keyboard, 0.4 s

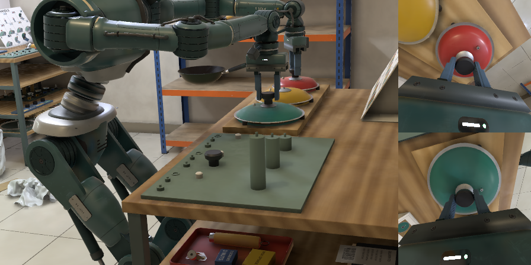R 175 376 1651, 0 100 -1, -95 0 32, 40. L 309 377 2018, 0 100 0, -14 0 99, 40. Base. Camera 461, -2 28 96, 100 6 0

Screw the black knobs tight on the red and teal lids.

R> f1 w1 e51 l1 x8 L> e48 x9
